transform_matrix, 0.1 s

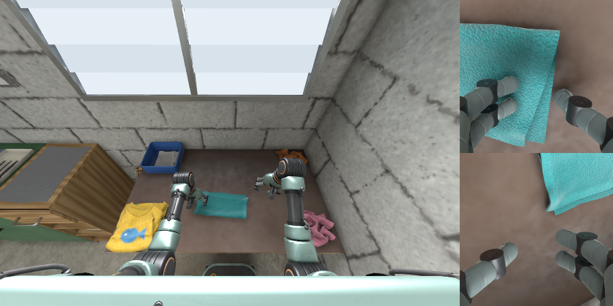R 458 -161 163, 14 21 -97, 32 91 24, 36, tips 0 -27 145, 12 26 147, -12 26 146. L 457 167 20, -1 -13 -99, 10 99 -13, 35, tips 0 26 145, 12 -25 147, -12 -26 146. Base. Head 0 50. Camera 128 0 826, 64 0 -77, 0 -100 0
right matrix: -0.937 0.321 0.138 0.458 0.345 0.915 0.210 -0.161 -0.059 0.245 -0.968 0.163; gripper: 0.036; thumb: 0.000 -0.027 0.145; index: 0.012 0.026 0.147; middle: -0.012 0.026 0.146
left matrix: -0.995 0.101 -0.009 0.457 0.102 0.987 -0.128 0.167 -0.004 -0.128 -0.992 0.020; gripper: 0.035; thumb: 0.000 0.026 0.145; index: 0.012 -0.025 0.147; middle: -0.012 -0.026 0.146
base: 0.000 0.000 0.000
head: 0.001 0.874

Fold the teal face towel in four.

right matrix: -0.937 0.321 0.138 0.458 0.345 0.915 0.210 -0.161 -0.058 0.244 -0.968 0.162
left matrix: -0.995 0.101 -0.010 0.457 0.102 0.984 -0.145 0.164 -0.005 -0.145 -0.989 0.017; gripper: 0.011; thumb: 0.000 0.009 0.139; index: 0.012 -0.011 0.143; middle: -0.012 -0.013 0.142
head: 0.001 0.872
